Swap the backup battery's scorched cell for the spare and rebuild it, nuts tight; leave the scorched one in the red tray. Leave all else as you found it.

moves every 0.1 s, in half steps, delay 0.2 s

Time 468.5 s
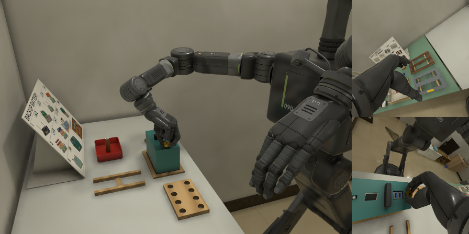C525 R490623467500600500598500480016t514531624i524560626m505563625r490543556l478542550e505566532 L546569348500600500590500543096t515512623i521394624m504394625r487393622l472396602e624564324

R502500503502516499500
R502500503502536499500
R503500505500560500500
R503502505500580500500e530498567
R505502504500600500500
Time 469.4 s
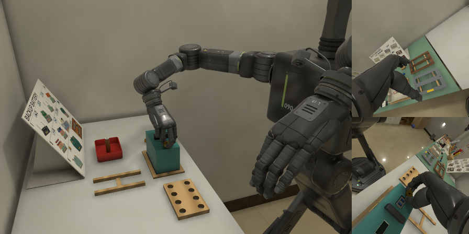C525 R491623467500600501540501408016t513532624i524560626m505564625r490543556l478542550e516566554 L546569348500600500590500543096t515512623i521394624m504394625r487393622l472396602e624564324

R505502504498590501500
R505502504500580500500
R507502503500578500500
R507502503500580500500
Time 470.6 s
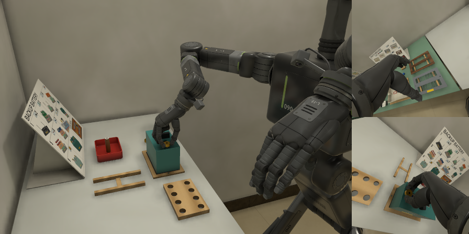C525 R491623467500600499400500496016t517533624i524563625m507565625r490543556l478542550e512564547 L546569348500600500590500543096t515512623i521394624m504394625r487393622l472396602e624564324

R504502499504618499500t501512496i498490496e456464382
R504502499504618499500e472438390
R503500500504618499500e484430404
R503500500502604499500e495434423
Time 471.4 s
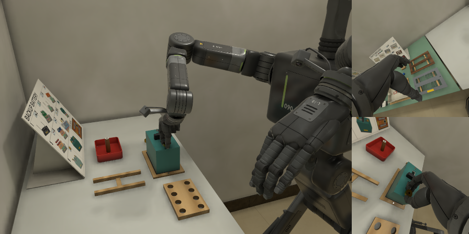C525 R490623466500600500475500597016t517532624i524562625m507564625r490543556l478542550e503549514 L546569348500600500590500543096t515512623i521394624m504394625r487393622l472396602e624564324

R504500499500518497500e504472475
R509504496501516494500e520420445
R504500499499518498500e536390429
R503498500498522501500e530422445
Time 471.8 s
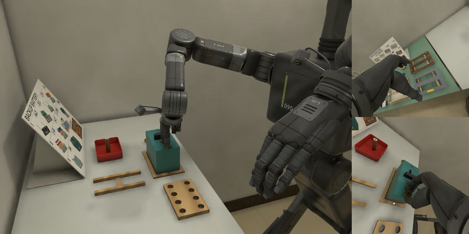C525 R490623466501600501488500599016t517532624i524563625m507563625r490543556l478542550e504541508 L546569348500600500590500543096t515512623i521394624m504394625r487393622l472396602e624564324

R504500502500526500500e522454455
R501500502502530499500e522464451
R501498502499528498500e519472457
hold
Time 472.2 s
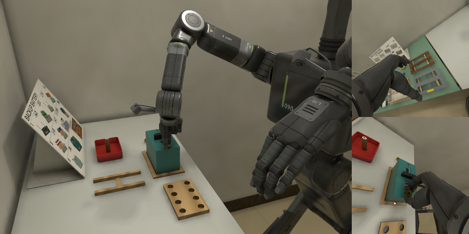C525 R490623466500600501506499600016t517531624i524562625m507563625r490543556l478542550e510528498 L546569348500600500590500543096t515512623i521394624m504394625r487393622l472396602e624564324

hold
R503500500500500500500
hold
Rt499510498i499494498m500494498
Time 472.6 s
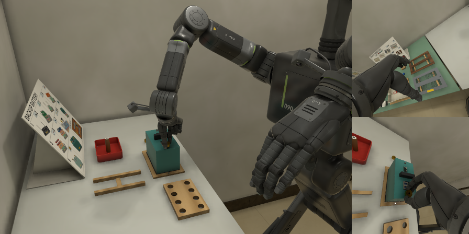C525 R490623466500600500513500599016t516531624i524562625m507563625r490543556l478542550e511526495 L546569348500600500590500543096t515512623i521394624m504394625r487393622l472396602e624564324

Rt500503499i500498499m500498499
R503500500500498500500t500499500i500501500m500501500
R504500502500490500500t500499500i500501500m500501500
R504500502500480500500t500498500i499502500m500502500e497502509
R504498502500460500500t500498500i499502500m500502500e489514530
R504496502500440500500t500495500i499507500m500506500r500499501l500499501e484522550
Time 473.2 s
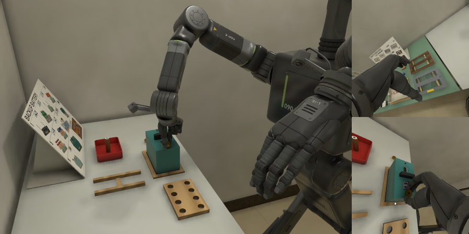C525 R490623466500600500508499600020t517529624i524563625m507565625r490543556l478542550e511526496 L546569348500600500590500543096t515512623i521394624m504394625r487393622l472396602e624564324

R503498505499416498500t499495500i500507500r500497503l501497503e479538571
R503498505497398500500m500503500r500498506l500499504e478552591
R502498503498388501500i500501500l500499503e481564606
R501498504498386501500r500500503l501499505e495556608
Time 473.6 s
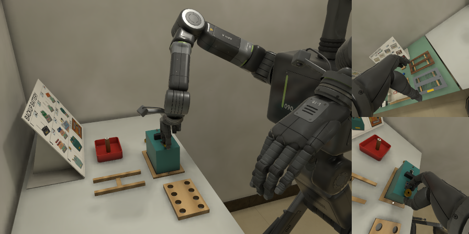C525 R491623466501600501461500592031t516525624i524571625m507570625r490541558l478540552e507534510 L546569348500600500590500543096t515512623i521394624m504394625r487393622l472396602e624564324

R498498504498388501500r500500502l501499504e509548611
R500498503498386501500r500500502l501500504e523544620
R501498502498384501500r500500502l500500502e537550633
R502500503498386501500r500500502
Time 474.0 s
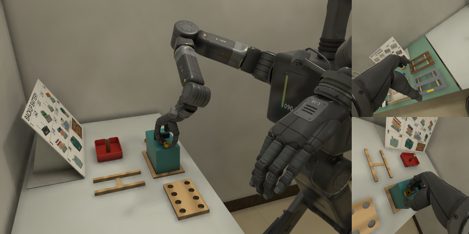C525 R491623467501600501407501536032t516524624i523571625m507570625r490540563l479539558e508544533 L546569348500600500590500543096t515512623i521394624m504394625r487393622l472396602e624564324

R501500504497392500500r500500502
R501498502497396500500
R501498502499406498500
R500498500497418500500
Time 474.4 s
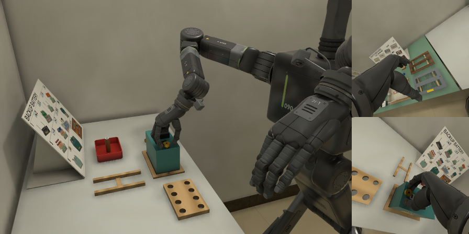C525 R491623467501600501409501459032t516524624i523571625m507570625r490540565l479539559e518552555 L546569348500600500590500543096t515512623i521394624m504394625r487393622l472396602e624564324

R500500500497426500500
R498500501497430500500
R497498500499432498500
R497498500500432500500e494520499
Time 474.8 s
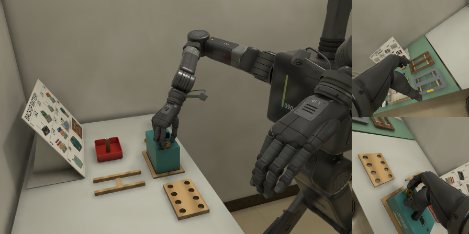C525 R491623467500600501446501416032t516524624i523571625m507570625r490540566l479539559e523554561 L546569348500600500590500543096t515512623i521394624m504394625r487393622l472396602e624564324

R499498498498430501500e489534495
R501498502500422500500e480546485
R502498499499414498500e472542471 Le498500501
R502498499499406498500
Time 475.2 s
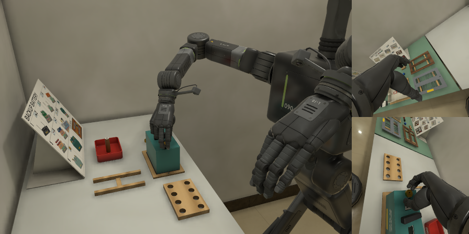C525 R491623467500600501492501400032t516524624i523571625m507570625r490540566l479539559e521559559 L546569348500600500590500543096t515512623i521394624m504394625r487393622l472396602e624564324

R502500499497396500500
R502498499498388501500
R502500499500384500500
R500500500500392500500e455502412
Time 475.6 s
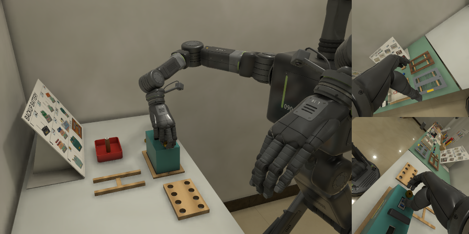C525 R491623467500600500557500418032t516524624i523571625m507570625r490540566l479539559e512564548 L546569348500600500590500543096t515512623i521394624m504394625r487393622l472396602e624564324

R500500500500412500500 Le498500501
R501498502501440502500
R503496500501470502500
R502502503
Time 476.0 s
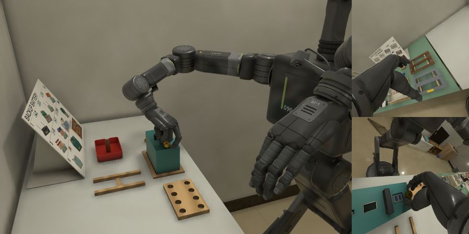C525 R491623467501600499596499473032t516524624i523571625m507570625r490540566l479539559e505563533 L546569348500600500590500543096t515512623i521394624m504394625r487393622l472396602e624564324

hold
hold
hold
hold
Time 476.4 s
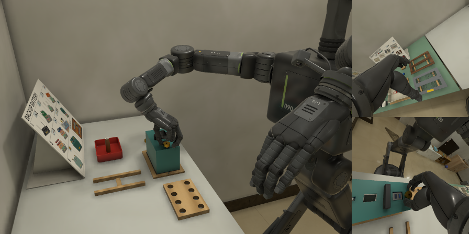C525 R491623467501600500598499481032t516524624i523571625m507570625r490540566l479539559e505564532 L546569348500600500590500543096t515512623i521394624m504394625r487393622l472396602e624564324

hold
Rt499504500i500495500m500496500
hold
Rt500504500i500495500m500496500
Rt500499500i500495500m500496500
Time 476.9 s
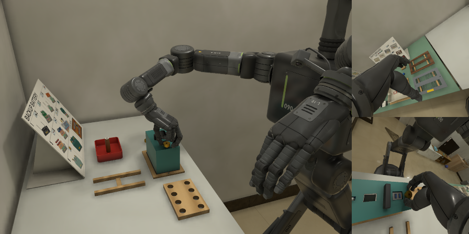C525 R491623467500600500598500480026t515526624i523567625m507567625r490540566l479539559e505564532 L546569348500600500590500543096t515512623i521394624m504394625r487393622l472396602e624564324

Ri500495500m500496500
Ri500495500m500496500
Ri500494500m500496500
Ri500494500m500496500
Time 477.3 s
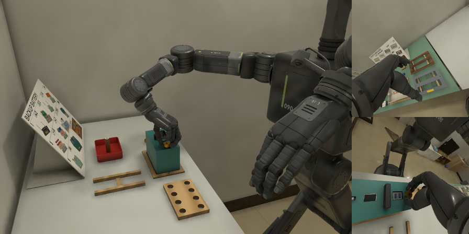C525 R491623467500600500598500481022t515525624i523561626m507563625r490540566l479539559e505564532 L546569348500600500590500543096t515512623i521394624m504394625r487393622l472396602e624564324

Rt500501500i500499499m499500500
Rt501507499i499497498m499498499r500500499
Rt501513497i499495497m500495497r500500497l501500498
Rt501516496i499492497m500493497
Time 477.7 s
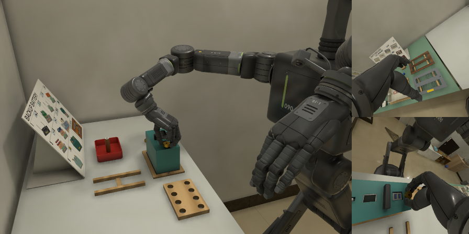C525 R491623467500600500598500480019t515526624i524559625m506562625r490540566l479539559e505564532 L546569348500600500590500543096t515512623i521394624m504394625r487393622l472396602e624564324

R501498502500508500500t501514496r500500497l501500497
R503498500500524500500t501511497i498493498r500500497
R503498500501548502500t501508498i498494498m500495498l501500497
R503498500501570502500r500500497
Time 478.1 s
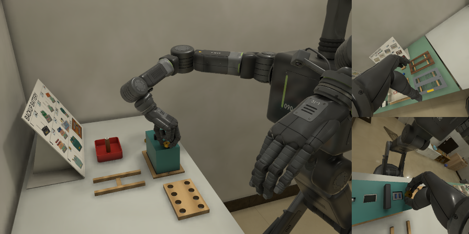C525 R491623467500600500596500474017t514528624i524558625m506561625r490540562l479539556e505564533 L546569348500600500590500543096t515512623i521394624m504394625r487393622l472396602e624564324

R501498502500590500500t501509498l500500498
R501498502500604500500t502511497r500501497l500500498e545494586
R501498502498610501500t502513497i499493498m500494498l500501498
R501498502498608501500t503514497i499492498m499493498
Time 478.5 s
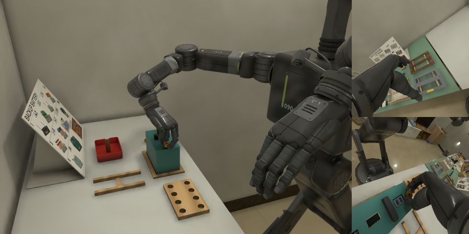C525 R491623466500600501565501424017t514528624i524558625m506561625r490540559l479539553e512564547 L546569348500600500590500543096t515512623i521394624m504394625r487393622l472396602e624564324

R501498502498602501500r499501498l500501499
R501500502500590500500i498492497m499492497l500501499
R501500502500580500500r499501499e527484528
R501500502500576500500
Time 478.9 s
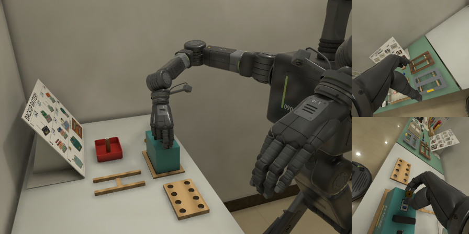C525 R491623466500600501499501400016t514529624i524558625m505561625r490541557l479540552e520563559 L546569348500600500590500543096t515512623i521394624m504394625r487393622l472396602e624564324

R502500503501576502500r500502499l500501499
R502500503501576502500
R502500503501576502500
R501500502501584502500
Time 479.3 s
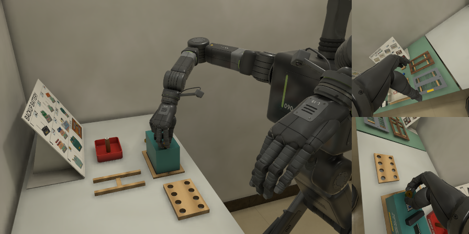C525 R490623466500600500448500415016t514529624i524559625m505561625r490543556l478542551e523561562 L546569348500600500590500543096t515512623i521394624m504394625r487393622l472396602e624564324

R501500502501590502500
R501500502503598500500
R502500503502610499500
R502500503503616500500
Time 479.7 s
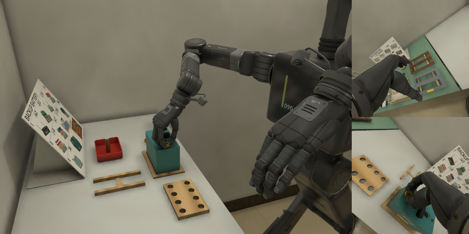C525 R490623466500600500408500461016t515529624i524559625m505561625r490543556l478542551e517562555 L546569348500600500590500543096t515512623i521394624m504394625r487393622l472396602e624564324

R502500503503620500500e440500383
R502500503503618500500e451494385
R504500502504618499500e463468387 Le506496498
R505500504504616499500e476444392
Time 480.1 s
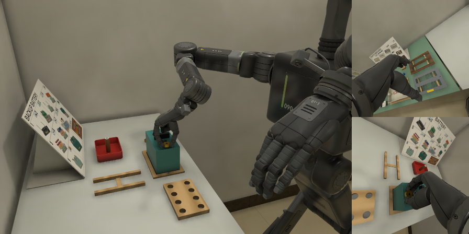C525 R490623466500600499409501541016t515529624i524559625m505561625r490543556l478542551e506562534 L546569348500600500590500543096t515512623i521394624m504394625r487393622l472396602e624564324

R505500504504620499500e487430402
R505498504503598500500e497440426
R504498502502560499500e502458457
R504498502502532499500
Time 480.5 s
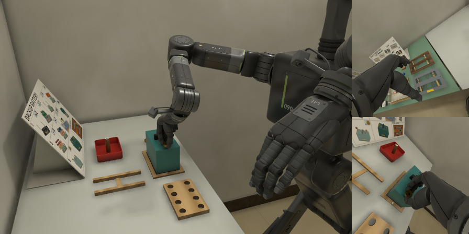C525 R490623467499600500464500593016t515529624i524559625m505561625r490543556l478542551e503550516 L546569348500600500590500543096t515512623i521394624m504394625r487393622l472396602e624563324

R504498502502522499500e501490480
R504498502502520499500
R508500497500516497500t500512496i498490497m501493497e504476478
R509502496502516496500e522420443
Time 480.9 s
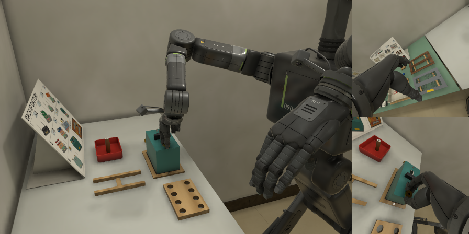C525 R490623467500600500483500599016t516529624i524559625m505561625r490543556l478542551e503547512 L546569348500600500590500543096t515512623i521394624m504394625r487393622l472396602e624563324

R506498501500518500500e534396430
R502496503500522500500e529426448
R504498502500526500500e524452454
R501498502500532497500e523462450
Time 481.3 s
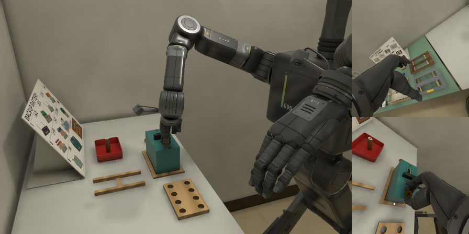C525 R490623467500600500496500600016t516529624i524559626m507561625r490543556l478542551e508532502 L546569348500600500590500543096t515512623i521394624m504394625r487393622l472396602e624563324

R501496502499526498500
Re507490483
R501498502500502500500
hold
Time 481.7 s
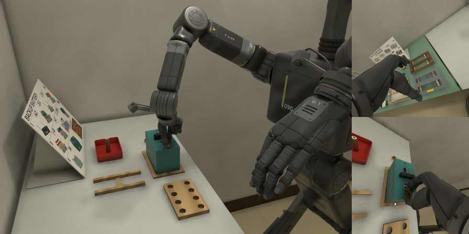C525 R490623467500600500513500599016t515529624i524558626m507561625r490543556l478542551e511527496 L546569348500600500590500543096t515512623i521394624m504394625r487393622l472396602e624563324

hold
Rt500509498i498494498m500495498
R503498500500496500500t500502500i500499500m500499500
R503498500500490500500t500499500i500501500m500501500
R503498500500482500500t500499500i500501500m500501500e496504512
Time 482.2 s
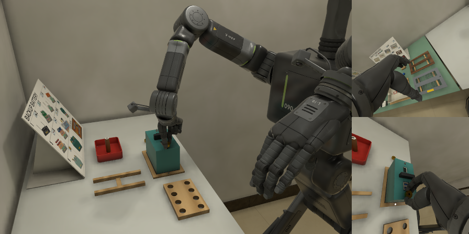C525 R490623467500600500513500599017t515528624i524558626m507561625r490543556l478542551e511526495 L546569348500600500590500543096t515512623i521394624m504394625r487393622l472396602e624563324

R504498502500462500500t500498500i500502500m500502500e488514532
R502498503500440500500t500497500i500502500m500502500e482526551
R502498503500416500500t500494500i500508499m500508499r500499502l500499501e479538571
R501498502500398500500t500496500i500511499m500507500r500496504l501498505e477554589
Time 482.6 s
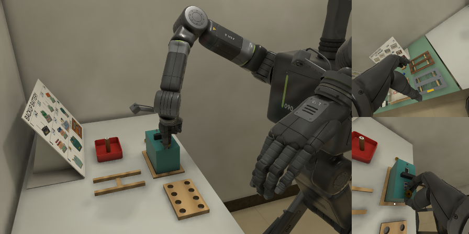C525 R490623467501600501493499600021t515526624i525562626m507563625r490543556l478542551e509529501 L546569348500600500590500543096t515512623i521394624m504394625r487393622l472396602e624563324

R501498502498388501500t500499500i499508499r500499505l500499504e483562605
R501498502498386501500i499503500r500499503l501498504e495554608
R501498502498386501500i499499500r500501504l500499504e509544611
R501498502498386501500l501499504e523544623
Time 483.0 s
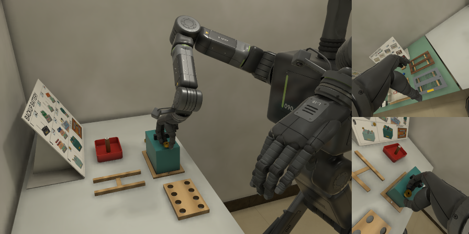C525 R490623466501600501428500570034t515522624i524571625m507570625r490541560l478540555e506540521 L546569348500600500590500543096t515512623i521394624m504394625r487393622l472396602e624564324

R504498502499386498500r500501503l500501503e536550628
R502500503499386498500r500500502l501500502
R500498503498392501500l500500501
R500498503498396501500r500499501
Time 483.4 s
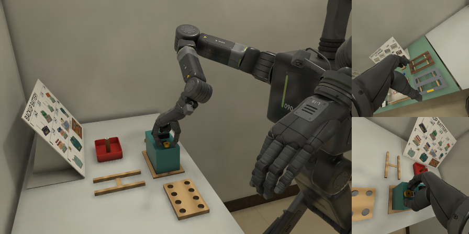C525 R491623466501600501400501496033t515523624i524570625m507570625r490542564l478539559e512549545 L546569348500600500590500543096t515512623i521394624m504394625r487393622l472396602e624564324

R501500502499408498500r500499501
R500498500499418498500
R500498500497426500500
R500498500497428500500
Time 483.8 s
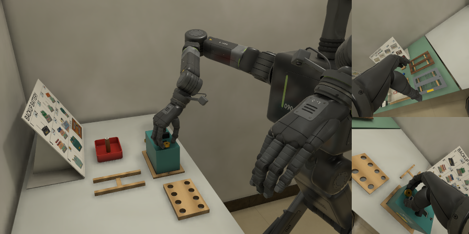C525 R491623467500600502426501433033t515523624i524570625m507570625r490541565l478539560e521553559 L546569348500600500590500543096t515512623i521394624m504394625r487393622l472396602e624563324

R498498501499432498500
R498498501499432498500e496520501
R500500500499430498500e488534494
R500500500500422500500e480544485
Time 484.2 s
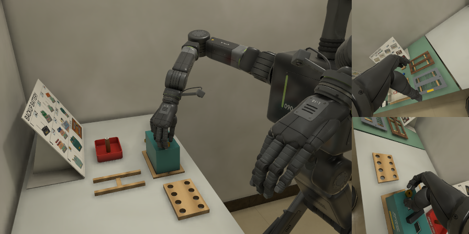C525 R491622467500600501467501405033t515523624i524570625m507570625r490540566l478539560e522555560 L546569348500600500590500543096t515512623i521394624m504394625r487393622l472396602e624563324

R500498500498416501500e472544471 Le497502502
R500498500497406500500
R502500499499396498500
R500498497500388500500
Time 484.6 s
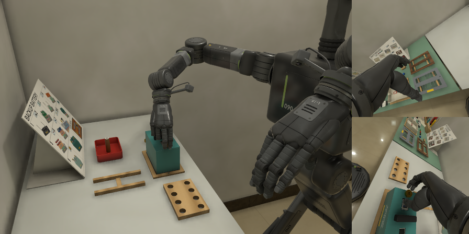C525 R490623467500600501522501403033t515523624i524570625m507571625r490540566l478539560e517563555 L546569348500600500590500543096t515512623i521394624m504394625r487393622l472396602e624564324

R502498499500386500500
R502500499500392500500e456498409
R503500500500410500500 Le500500500
R501500502501438502500
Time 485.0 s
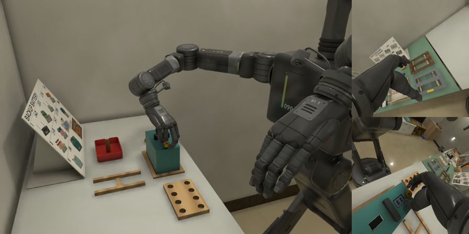C525 R490623467500600499585499447033t515523624i524570625m507571625r490540566l478539560e507565538 L546569348500600500590500543096t515512623i521394624m504394625r487393622l472396602e624563324

R502502503503470500500
hold
hold
hold
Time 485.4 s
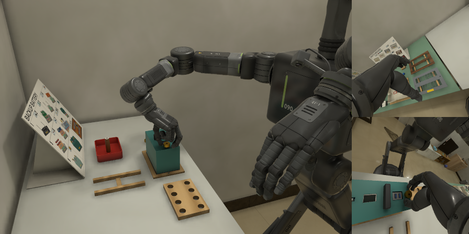C525 R491623466501600500598499481033t515523624i524570625m507571625r490540566l478539560e505565531 L546569348500600500590500543096t515512623i521394624m504394625r487393622l472396602e624564324

hold
hold
hold
Rt500504500i500496500m500495500
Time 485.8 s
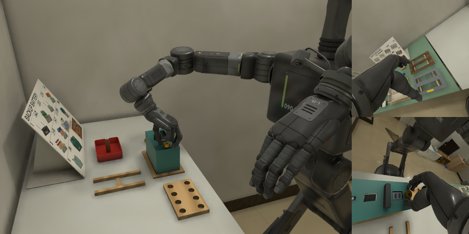C525 R490623467501600500598499481033t515523624i524570625m507571625r490540566l478539560e505565531 L546569348500600500590500543096t515512623i521394624m504394625r487393622l472396602e624564324

hold
Ri500496501m500495500
Rt500503501i500496501m500495500
Ri500495500m500495500
Rt500504500i500493499m500494500
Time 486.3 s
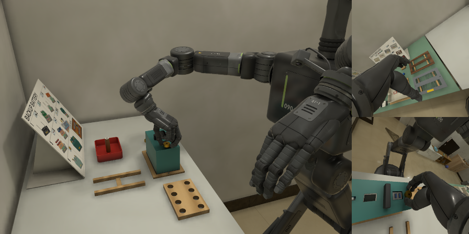C525 R490623467501600500598499481024t515526624i524566626m507565625r490540566l478539560e505565531 L546569348500600500590500543096t515512623i521394624m504394625r487393622l472396602e624564324

Rt500499500i500493500m500499500
Rt500503499i500499499m500498499
Rt501510498i499498499m499496498l501500499
Rt501515496i499496498m499494497r500500497l501500497
